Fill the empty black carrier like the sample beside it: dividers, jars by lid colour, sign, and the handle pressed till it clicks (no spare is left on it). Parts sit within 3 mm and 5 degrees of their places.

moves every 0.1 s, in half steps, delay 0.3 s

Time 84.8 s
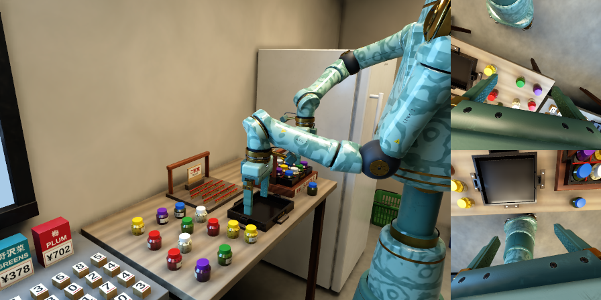C518 R575598537500600500544500590110e625511579 L526602452501600500456500410110e593559428

hold
R504490499
R506476499
R512454498
R520428497 L502498500
R526410498
R528400496
R530394496
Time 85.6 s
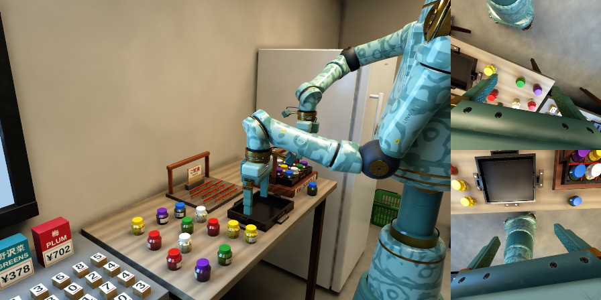C518 R577590536499600500544500590110e626508581 L526602452501600500456500410110e593559428

R530394496
R528400496
R526404496
R522422497
R514448498
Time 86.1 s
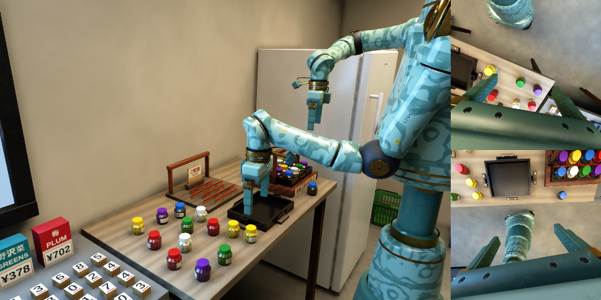C518 R584563536499600500544500590110e632492587 L526602452501600500456500410110e593559428

R508472499
hold
R500498500
hold
hold
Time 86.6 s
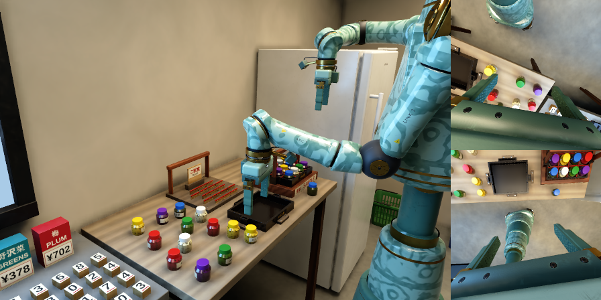C518 R588548535499600500544500590110e636483589 L526602452501600500456500410110e593559428

L498498502
L490488518505506503500
L480472541509514507500e480494505
L469452567514522510500e465488507
L462434590518528514500e453480511
L461414611521538517500e441472514
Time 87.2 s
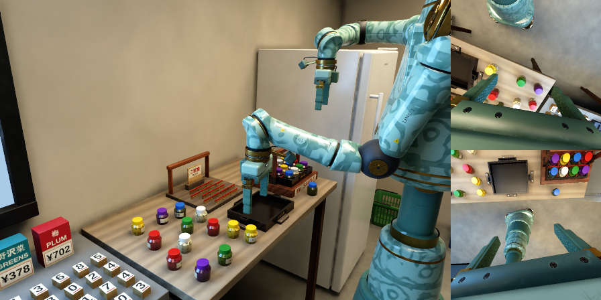C518 R588548535500600500544500590110e636483589 L525601453500600501454501411110e592558429

L467396624521548519500e432464516
L478384630521554519500e424454517
L492376630519558522500e419444515
L507372624515564522500e417432514
L524374612509566521500e415420514
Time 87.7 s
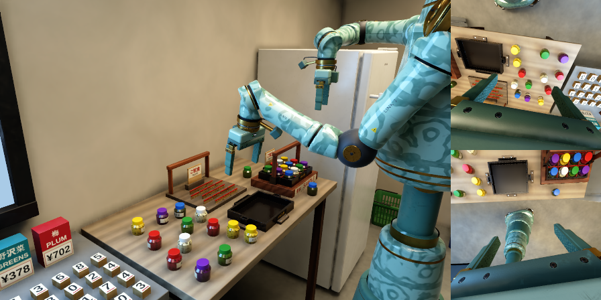C518 R588548535500600500544500590110e636483589 L515581480489598519428506431110e578552432

L535384592503566518500e417410510
L542400567496564517500e422402505
L540416541488558514500e431394500
L533430518481552511500e437384497
L523442495477544507500e448384489
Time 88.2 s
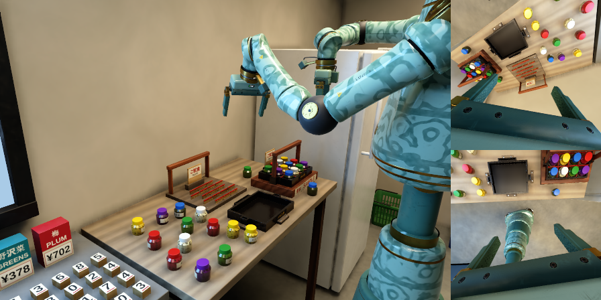C518 R588548535500600500544500590110e636483589 L517551509487593535403495477110e556532437

L511450474476532503500e457382484
L498452458474524502500e467380478
L487454447476516499500e478392473
L480454442477508497500e486398474
Re500506502 L478454443481500495500e494404475
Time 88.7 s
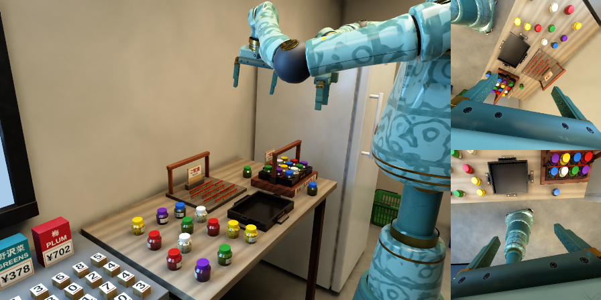C518 R588548535500600500544500590110e636483589 L526530515493597523405486529110e540501435

L478452445485496494500e500414472
L478456447489494493500e504426471
L481458454493494495500e506438473
L487464463495494497500e507452479
L490472471495494497500e506466487
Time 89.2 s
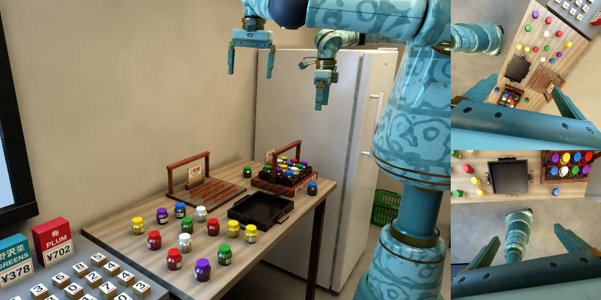C518 R588548535500600500544500590110e636483589 L521517500496600504407495537110e537474428

L494482483497496496500e505480493
L497492492
hold
hold
hold
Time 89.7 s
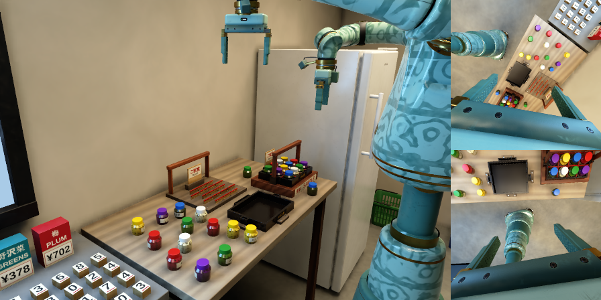C518 R588548535500600500544500590110e636483589 L517509491500600500405500532110e538463422

hold
L502498500
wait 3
L502500498
R502498500 L502502500
L502504500
Re500502500 L502508500e500508500
L500510498e500514498
R500498498 L500512498e498516502
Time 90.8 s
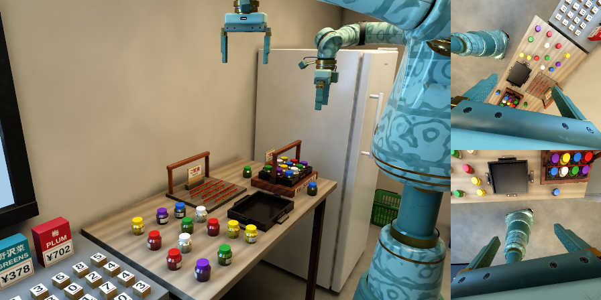C518 R588548535500600500544500590110e636483590 L517509491500600500405500532110e538463422

Re500508500 L500514500e500516500
Re502510500 L502518500e500518500
Re502510502 L502520500e498522500
Re502510500 L500520500e498524500
Re502512500 L500524498e498526500
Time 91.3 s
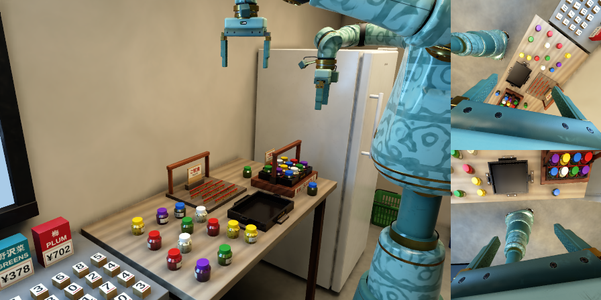C518 R588547535500600500544500590110e636485590 L517512491500600500405500532110e538466422

Re502514500 L500528498e498530498
Re502514500 L500528500e498530500
Re502514500 L502530500e498532500
R502498500e502516500 L502532500e498534500
Re502518500 L500534500e498536498
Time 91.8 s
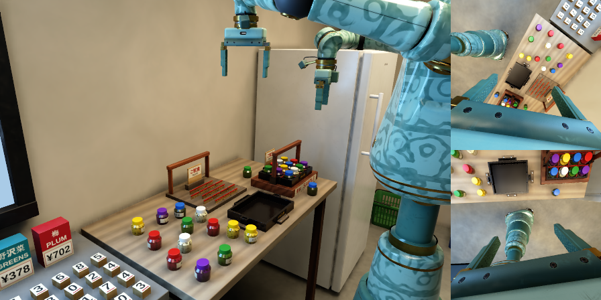C518 R588547535500600500544500590110e636488590 L517519491500600500405500532110e538473422

Re502518500 L500536500e498538498
Re500518498 L502538500e496540499
Re500516498 L502540500e496540499
Re500518498 L502542500e496540499
Re500520498 L500542500e496542499
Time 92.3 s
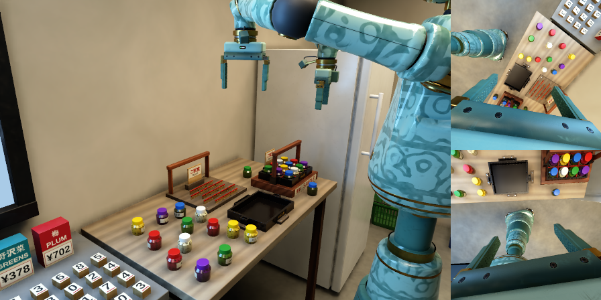C518 R588547535500600500544500590110e637493590 L517528491500600500405500532110e537483422

Re500520498 L500544500e496544499
Re500520498 L500544498e496544499
Re500522498 L502544498e494544499
Re500520498 L502544500e494544499
Re500520498 L500542500e494542499
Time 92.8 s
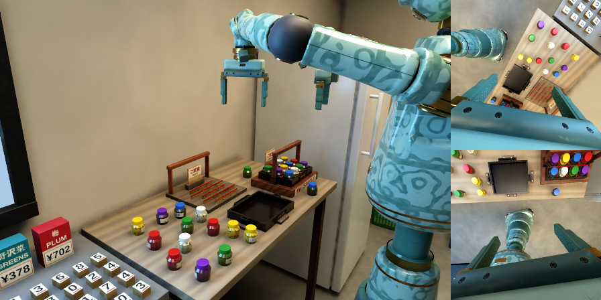C518 R588547535500600500544500590110e637498589 L517540491500600500405500532110e536494422

Re498520498 L500542500e494542499
Re498518498 L502536500e494538499
Re500516498 L502534498e494534499
Re499518496 L500534498e496534499
Re497520496 L500540500e494540499
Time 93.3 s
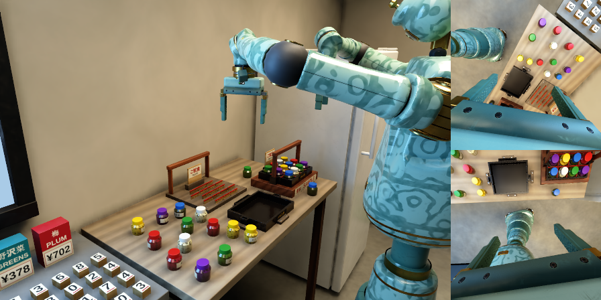C518 R588547535500600500544500590110e637503589 L517553491500600500405500532110e534506421

Re497520496 L502542500e492542499
Re497518496 L502538500e494538499
Re497520496 L500538500e492538499
Re497520496 L500540500e492540499
Re497520494 L502540500e492540499
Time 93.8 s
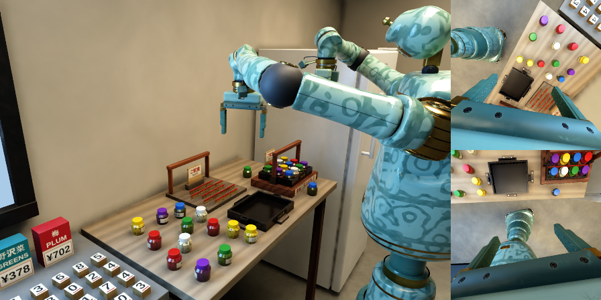C518 R588547535500600500544500590110e636508588 L517563491500600500405500532110e532517421

Re497520494 L500538500e492538499
Re497520494 L500538498e492540499
Re497520494 L502536498e490538497
Re497520494 L502536500e490538499
Re497520494 L502534500e492536501
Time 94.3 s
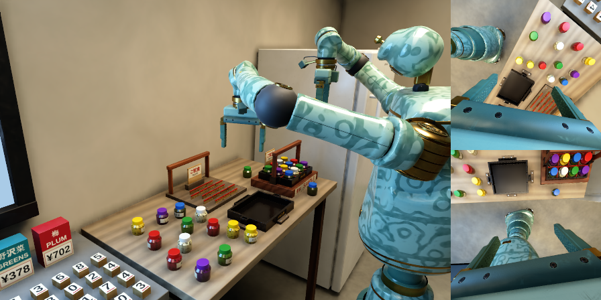C518 R588547535500600500544500590110e635514586 L517574491500600500405500532110e530528420

Re497518494 L502532500e492534499
Re497514494 L500530500e492530499
Re499512494 L500528500e492528499
Re499512496 L502526498e492526499
R500502500e497512496 L502524498e494524499
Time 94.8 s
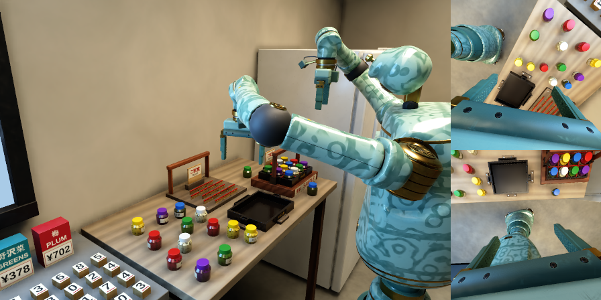C518 R588547535500600500544500590110e635519585 L517584491500600500405500532110e528538420

Re497510496 L502520500e494520499
Re499510496 L502520500e494518501
Re499508496 L500516500e496516501
L500514500e496514501
L502510500
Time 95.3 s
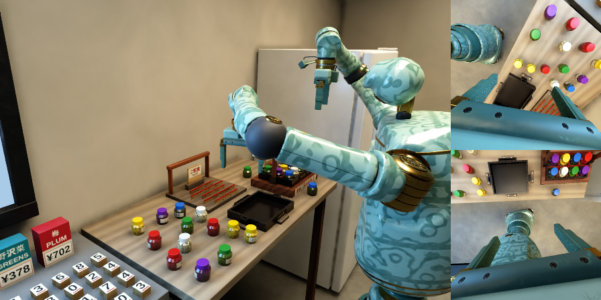C518 R588547535500600500544500590110e634522583 L517591491500600500405500532110e526544419

Re500506500 L502508500e498508500
L502506500
hold
L500500498
hold
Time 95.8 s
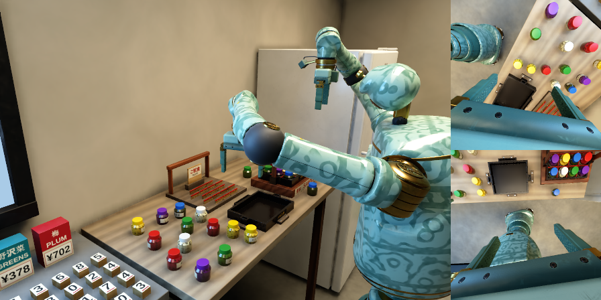C518 R588547535500600500544500590110e634524582 L517594491500600500405500532110e525547419

hold
hold
hold
B502499497
B506499494
B509498491
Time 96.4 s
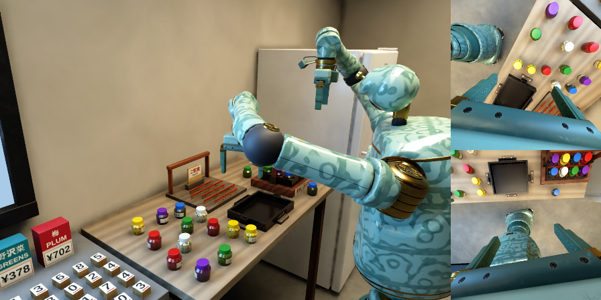C518 R588547535500600500544500590110e634524582 L517595491500600500405500532110e525548419

B512498488
B514497485
B516496482
B519496480
B521496478
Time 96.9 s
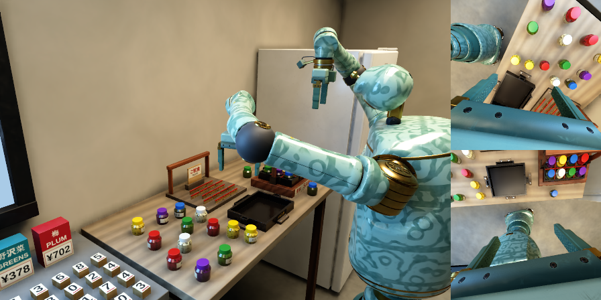C518 R587547540500600500547500588110e634524585 L514595497500600500406500535110e521548425

B522495476
B523495475
B524494474
B525494473
B525494474
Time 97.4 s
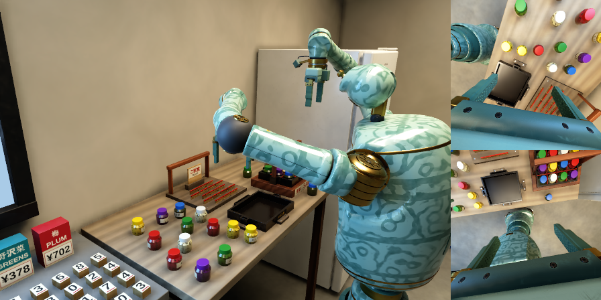C518 R585548552500600500554500584110e636524592 L509595515500600500410500543110e510548441

B524495474
B523495475
B523495476
B522495477
B519496479
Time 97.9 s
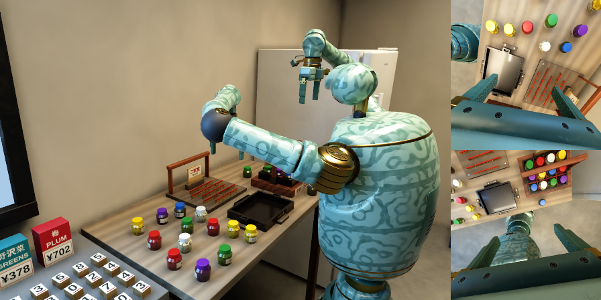C518 R584548566500600500562500578110e639524601 L505595538500600500414500552110e498548464

B517496482
B515497484
B512497487
R500500498 B510498490
B507499493
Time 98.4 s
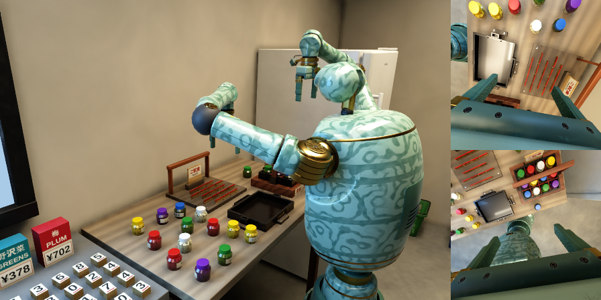C518 R584548577500600500568500573110e642524609 L503595554500600500418500558110e490548484

B504499496
hold
hold
hold
hold
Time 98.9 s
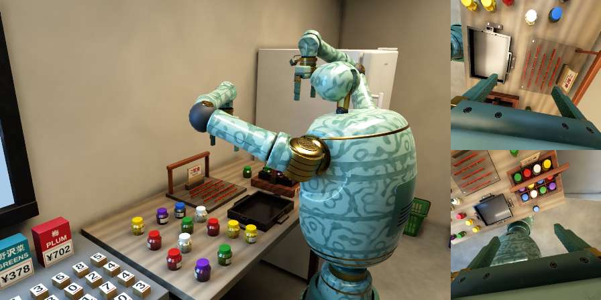C518 R585548582500600500571500571110e643524612 L503595563500600500420500561110e487548492

hold
hold
L498514500500500500460
L494532503500500500460
L491558507500500500460
L487580510500500500460
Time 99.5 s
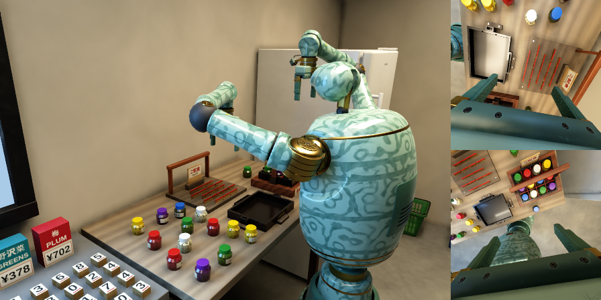C518 R585548582500600500571500571110e643524612 L503595562500600500420500561110e487548492

L486596512500500500461
L484602512
L484604512
L484602512
L484600512
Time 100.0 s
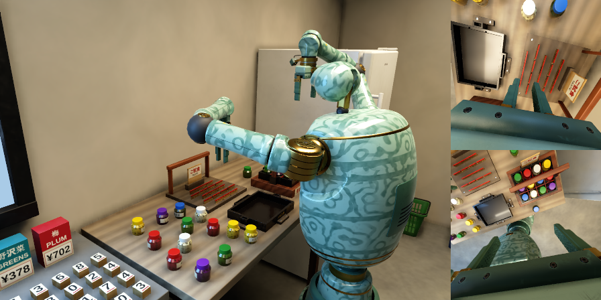C518 R585548582500600500571500571110e643524612 L500613565501600499420501561026e485559494

L485590510
L491568507
L495540505
L498516502
L500504500
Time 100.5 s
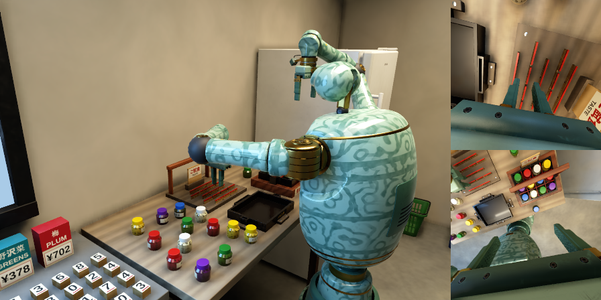C518 R585548582500600500571500571110e643524612 L495641568501600499420501560026e485577497

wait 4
L500498500
hold
L500498500
hold
hold
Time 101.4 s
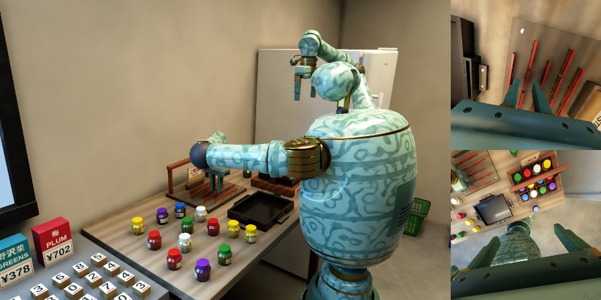C518 R585548582500600500571500571110e643524612 L494646569500600500420500560026e486581498

L500518498
L500536498
L500530498500500502500
L500514498502500502474
L500504500
L500502500500500500500
hold
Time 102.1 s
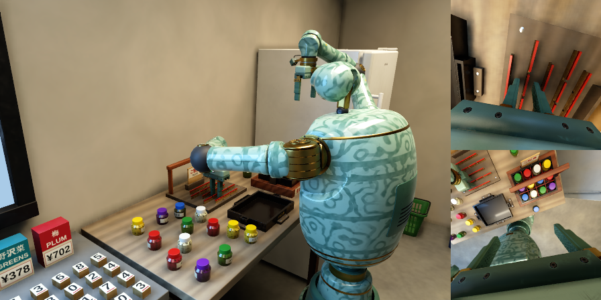C518 R585548582500600500571500571110e643524612 L494651569500600499420501560026e487584498

L502500500
L502494498
L500486498
L500474500
L504468497
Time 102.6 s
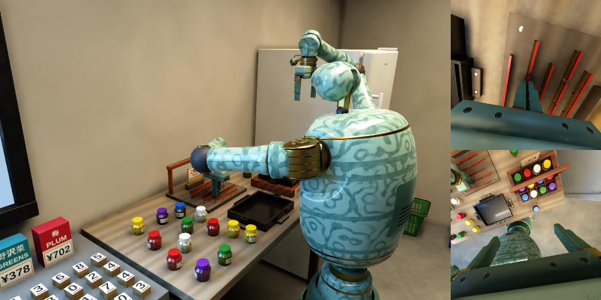C518 R585548582500600500571500571110e643524612 L494652569500600500420500560003e487584498

L516464488
L533466475
L553476458
L571488446
L578496440
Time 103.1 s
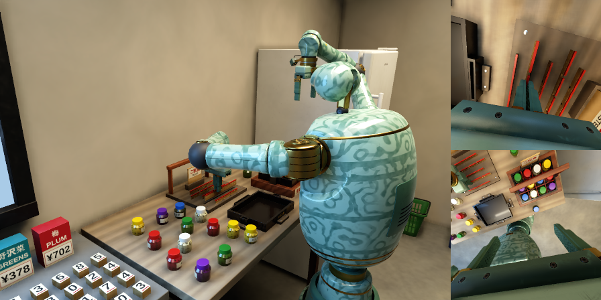C518 R585548582500600500571500571110e643524612 L496645567499600500420499560003e485580496

L580500440
L582500438
L580500438
L580500438
L578500440
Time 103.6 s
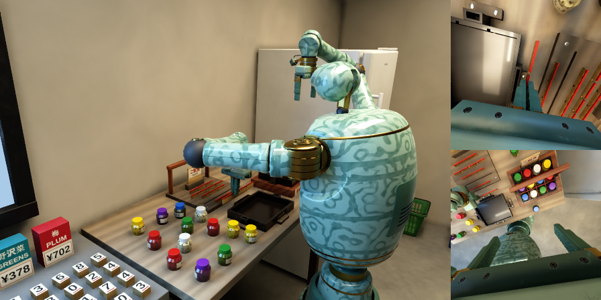C518 R585548582500600500571500571110e643524612 L516642552499600501420499560003e482576489

L577502443
L570504450
L548508465
L527512480498500498500
L513508490
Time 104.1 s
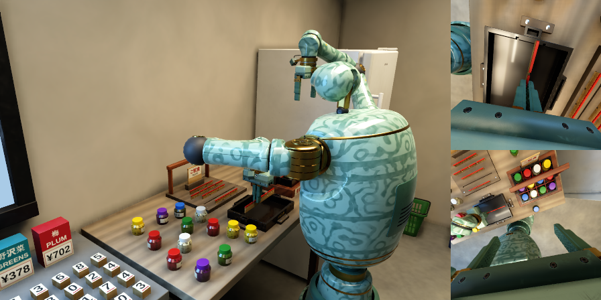C518 R585548582500600500571500571110e643524612 L537643536499600501420499560003e482574490

hold
hold
hold
L500502502
L500506502
L502508502
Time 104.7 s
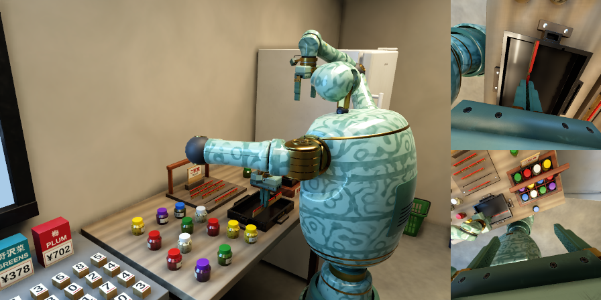C518 R585548582500600500571500571110e643524612 L542644532500600499420500560003e484575493

L502512500502500500500
L500520500
L500528500
L502528500
L502522500
